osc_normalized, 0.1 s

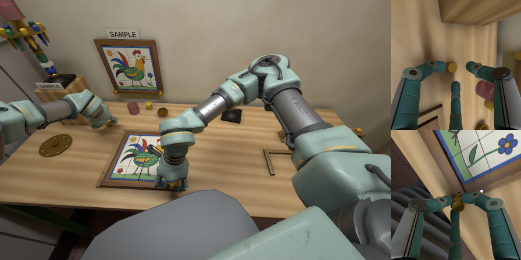R 342 -36 56, -2 17 -98, 11 -98 -18, 21, tips 0 -15 144, 18 9 146, -19 8 145. L 764 173 52, 58 7 -81, 81 8 59, 41, tips 0 28 147, 25 -14 147, -25 -15 147. Base. Head -21 47. Camera 101 -29 571, 63 -25 -73, -36 -93 0

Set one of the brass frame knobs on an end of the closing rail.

[0.009, 0.003, -0.013, 0.000, 0.000, 0.000, 0.91, 0.000, 0.000, 0.000, 0.000, 0.000, 0.000, 0.000, 0.000, 0.000, 0.000, 0.000, 0.000, 0.000, 0.000, 0.000, 0.42, 0.000, 0.000, 0.000, 0.000, 0.000, 0.000, 0.000, 0.000, 0.000, 0.000, 0.000, 0.000, 0.000, 0.000]
